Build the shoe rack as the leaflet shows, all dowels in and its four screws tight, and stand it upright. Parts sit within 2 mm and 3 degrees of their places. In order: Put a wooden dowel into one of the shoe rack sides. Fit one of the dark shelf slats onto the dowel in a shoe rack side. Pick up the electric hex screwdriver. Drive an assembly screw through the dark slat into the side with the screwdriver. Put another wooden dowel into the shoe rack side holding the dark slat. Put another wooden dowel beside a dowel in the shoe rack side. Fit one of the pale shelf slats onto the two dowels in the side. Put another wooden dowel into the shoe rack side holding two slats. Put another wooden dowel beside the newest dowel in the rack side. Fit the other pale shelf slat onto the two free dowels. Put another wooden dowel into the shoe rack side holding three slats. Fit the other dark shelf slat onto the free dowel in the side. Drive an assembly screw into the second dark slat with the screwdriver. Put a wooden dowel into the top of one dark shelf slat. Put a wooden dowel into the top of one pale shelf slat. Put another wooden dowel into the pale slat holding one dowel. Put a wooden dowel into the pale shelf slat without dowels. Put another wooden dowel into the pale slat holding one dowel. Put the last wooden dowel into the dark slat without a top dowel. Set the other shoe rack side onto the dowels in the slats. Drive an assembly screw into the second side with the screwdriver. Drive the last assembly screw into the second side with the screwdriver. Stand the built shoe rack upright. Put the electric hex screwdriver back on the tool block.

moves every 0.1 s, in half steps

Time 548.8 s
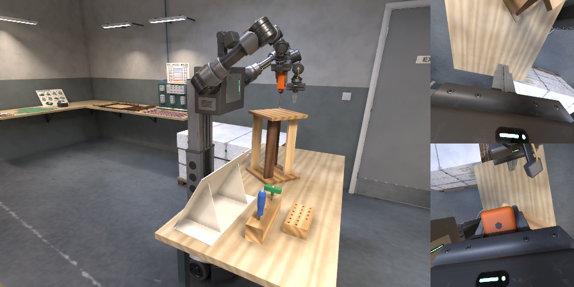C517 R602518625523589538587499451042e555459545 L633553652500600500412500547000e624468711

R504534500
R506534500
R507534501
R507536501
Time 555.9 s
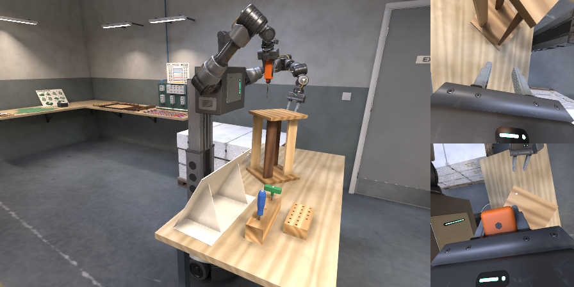C517 R580503616522590538586500450042e538450532 L626569643465589471422489562044e629486721

L471554471465516536500
L471554471465516536500
L472554473463516537500
L472554473464514539500
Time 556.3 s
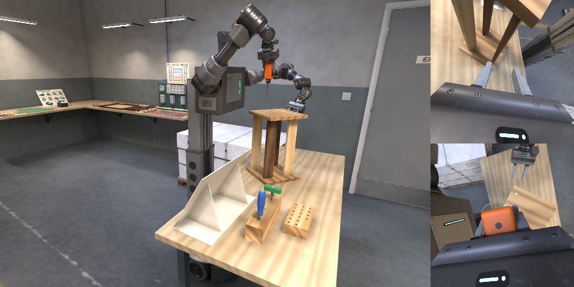C517 R580503616522590538586500450042e538450532 L620580638440568458433487573044e633502721

L472552475463514537500
L472552475463516537500
L473550476465516536500
L474552474466516538500
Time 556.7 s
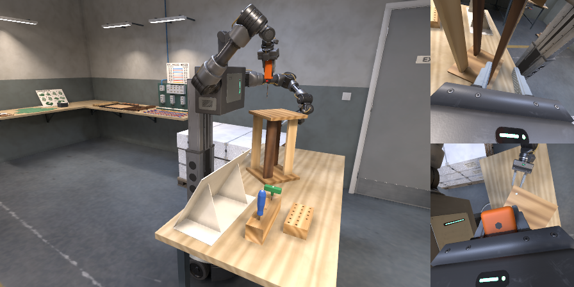C517 R580503616522590538586500450042e538450532 L615589634423543453443489582044e636519715

L475548476467514535500
L478544479468512533500
L481538484473510528500
L484534487478510524500
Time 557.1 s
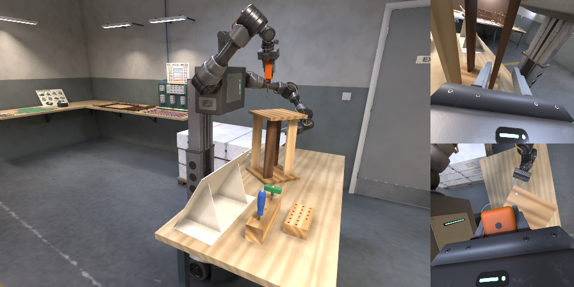C517 R580503616522590538586500450042e539450532 L611598629412514454453495588044e637537704

L487524490483508518500
L491516493487506512500
L494508496494502507500
L497506497497500503500
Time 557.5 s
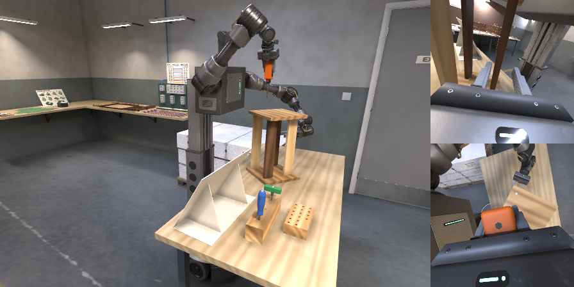C517 R580503616522590538586500450042e539450532 L609602628410501457457499590044e636545698

hold
L500500500498500501500
hold
L497500499
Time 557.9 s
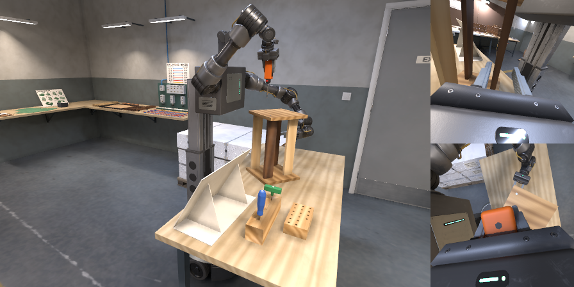C517 R580503616522590538586500450042e539450532 L609602628410500457457500590044e636546698

L497500499
L499500498500502500500
L505498496500504500500
L505498491500506500500
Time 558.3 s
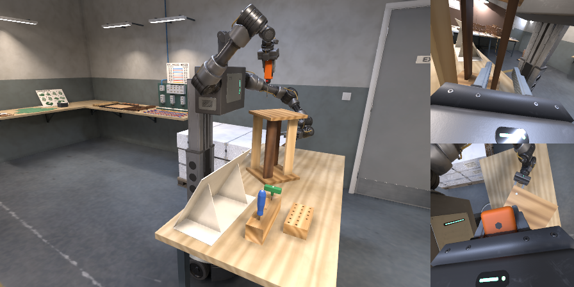C517 R580503616522590538586500450042e538450532 L610602627409500459459500591044e636546697

L505498491502506499500
L503498492500506500500
L504498494500506500500
L502498495499506498500
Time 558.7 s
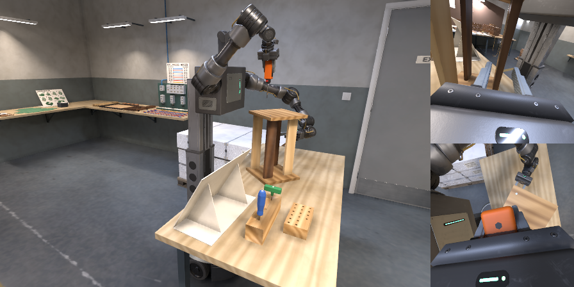C517 R580503616522590538586500450042e538450532 L610602626407500462462500593044e637545692

hold
hold
hold
L493500499
L485500495
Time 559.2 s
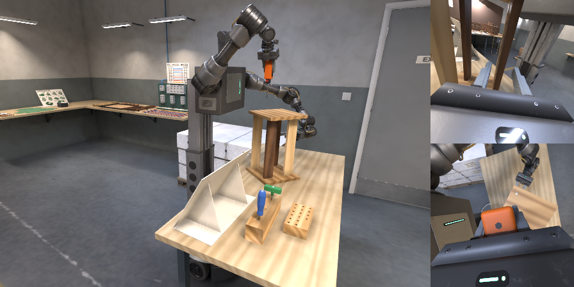C517 R580503616522590538586500450042e539450532 L610602625407501464464500593044e637544691

L469500489501498502500
L456500483
L443500478
L436498475
